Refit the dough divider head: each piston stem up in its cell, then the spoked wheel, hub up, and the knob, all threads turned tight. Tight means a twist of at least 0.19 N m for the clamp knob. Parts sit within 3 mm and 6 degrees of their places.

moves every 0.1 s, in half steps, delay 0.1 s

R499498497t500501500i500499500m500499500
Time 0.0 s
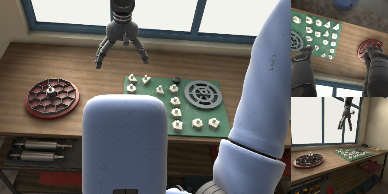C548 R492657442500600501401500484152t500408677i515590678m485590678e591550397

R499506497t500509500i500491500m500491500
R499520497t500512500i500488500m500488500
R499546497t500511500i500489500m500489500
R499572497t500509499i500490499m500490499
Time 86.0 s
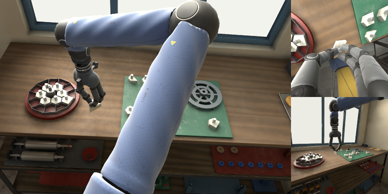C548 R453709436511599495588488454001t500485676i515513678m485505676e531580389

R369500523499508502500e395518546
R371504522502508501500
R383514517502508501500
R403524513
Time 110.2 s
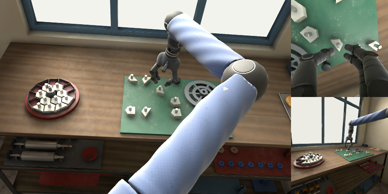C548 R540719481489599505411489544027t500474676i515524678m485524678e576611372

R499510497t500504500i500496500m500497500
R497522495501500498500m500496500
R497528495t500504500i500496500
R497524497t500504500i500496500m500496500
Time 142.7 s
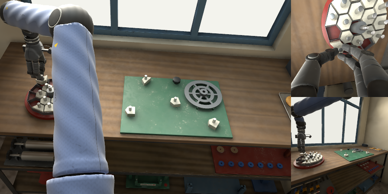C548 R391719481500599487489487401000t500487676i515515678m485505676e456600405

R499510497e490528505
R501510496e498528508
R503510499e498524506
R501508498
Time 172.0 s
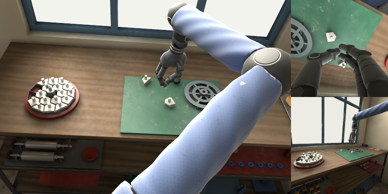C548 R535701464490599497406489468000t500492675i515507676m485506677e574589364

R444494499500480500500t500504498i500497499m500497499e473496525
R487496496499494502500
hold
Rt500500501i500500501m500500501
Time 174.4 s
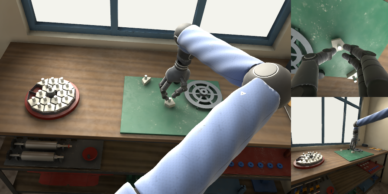C548 R550724462489599498402489482014t500481677i515518678m485517678e584604361

R497508497t500505500i500495500m500495500e510534501
Rt500505500i500495500m500495500e506522502
Rt500499500i500499500m500495500
Ri500500499m500495500
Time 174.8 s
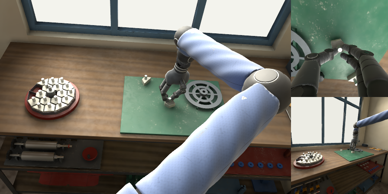C548 R550726462489599498402489482006t500485677i515515679m485512678e586608361

Rt500502499i500497499m500499500
Rt500507498i500495498m500499499
Rt500510497i500493498m500497498
Rt500509497i500492498m500496498
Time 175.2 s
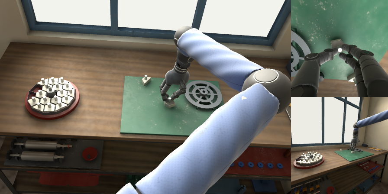C548 R550726462489599498402489482004t500486676i515514678m485509678e586608361

Ri500492497
Ri500491497
R498490499
R498468499
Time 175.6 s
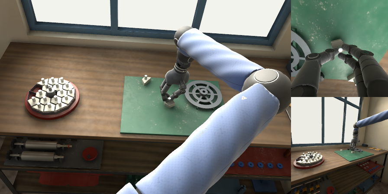C548 R550726461489599498402489482001t500487676i515515679m485506676e586608361

R494440498500496500500
R480410498500484500500e483456501
R456396501500472500500e465434510
R419406503500464500500e448430525
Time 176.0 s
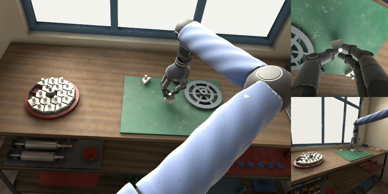C548 R548713462489599497404489475001t500487676i515515679m485505676e583598360

R389432504500458500500e439446541
R372462505498454499500e430466553
R366480505498454499500e429480557
R365494503500452500500e427484557
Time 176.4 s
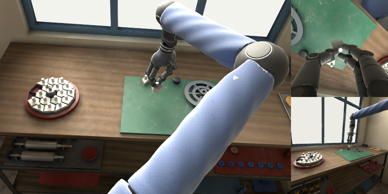C548 R525701463491599494416489447001t500487676i515515679m485505676e570588369

R365496503499450502500e423484555
R362496504499450502500e415484557
R360496504500448500500e408486557
R362496504502448501500e405486554
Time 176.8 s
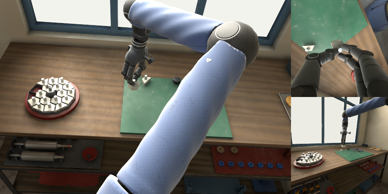C548 R497701464493599491440489421001t500487676i515515679m485505676e552584380

R362496504501448503500e402488550
R365496503499448502500
R365496503500446500500e396502549
R362496504502446501500
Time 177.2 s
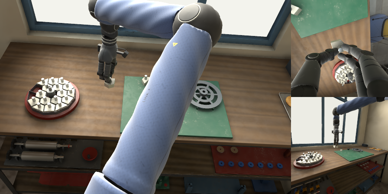C548 R468701465497599488474488404001t500487676i515515679m485505676e530581390

R364496505502448501500
R364496505501450503500
R363496502502450501500
R363496502500450500500e365496522
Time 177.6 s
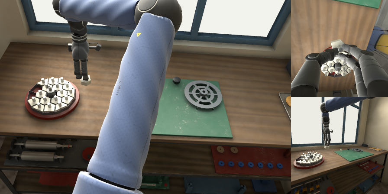C548 R440701467501599489512489401001t500487676i515515679m485505676e506580397

R363496502500450500500e359494514
R364498505502452501500e363500509
R365502503502454501500e364508505
R367512503501456503500e365520503
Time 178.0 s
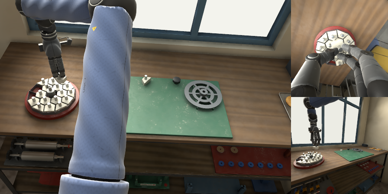C548 R412701468506599489546488412001t500487676i515515679m485505676e476579399

R375528504501458503500t500506498i500490496
R401552502502464501500e406558512
R432564501502472501500e439570520
R468564500502482501500
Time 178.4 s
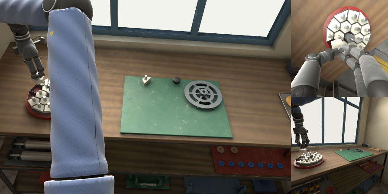C548 R388709469508599491569488429001t500487677i515515679m485505676e455588400

R492546499502490501500
R501520496
R501504496
hold
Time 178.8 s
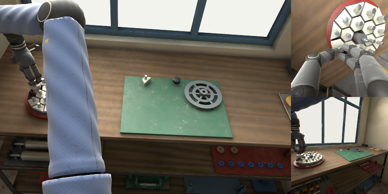C548 R386717469509599492574488433001t500487677i515515679m485505676e454592402

hold
hold
hold
R503498497
hold
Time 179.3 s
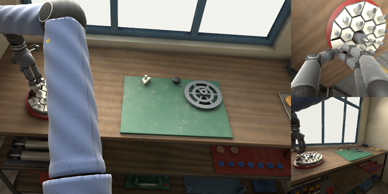C548 R386717469508599492574489433001t500487677i515515679m485505676e455592402

hold
hold
R499498497500498500500
R498502499499494497500
R496506501499490497500e478524503
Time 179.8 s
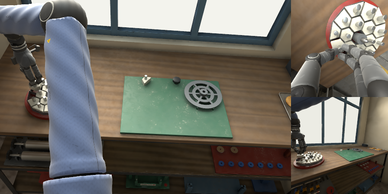C548 R386718469508599492574488434001t500487677i515515679m485505676e454592402

R494508500499492497500
R499510497
R501508498e499524508
R501508498
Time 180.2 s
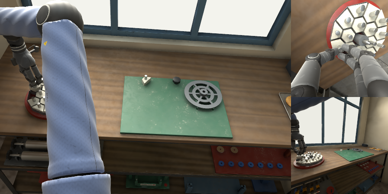C548 R386720469510599491577487437001t500487677i515515679m485505676e453596403

R501510498
R499510497
R499508497
R499508497
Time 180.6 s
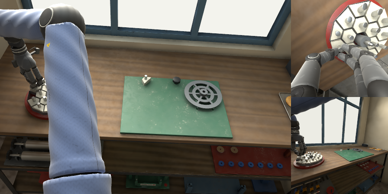C548 R386722469510599491577487437001t500487677i515515679m485505676e453598403

R501508498
R501506498
R501502498
hold
